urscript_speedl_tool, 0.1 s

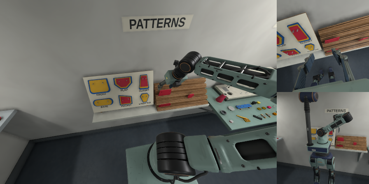R 188 453 457, -8 91 41, 98 0 17, 73. Base. Head -10 48. Camera 772, 0 74 67, 100 0 0

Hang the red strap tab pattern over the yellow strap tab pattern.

speedl(in_tool([-0.096, 0.208, 0.007, 0.04, 0.15, 0.01]), a=5)
rq_move(119)
set_base([0.000, 0.000, 0.00])
set_head([0.00, 0.00])
